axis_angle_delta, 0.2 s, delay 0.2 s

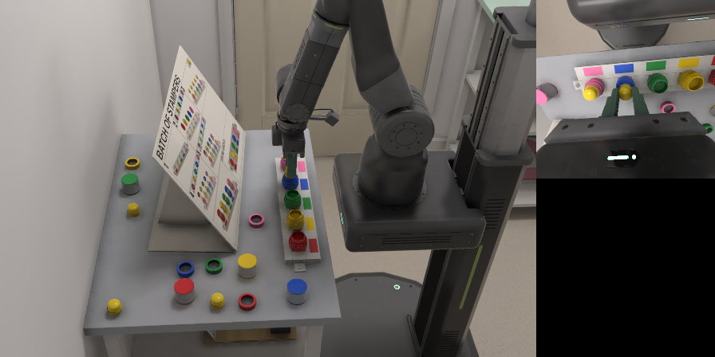R 278 -67 70, 0 0 -100, -1 100 0, 23. Base. Camera 385 1047 1013, -4 -75 -66, -100 5 0

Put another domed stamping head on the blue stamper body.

position: 0.0 0.0 -0.7; gripper: 1.7
base: 0.0 0.0 0.0
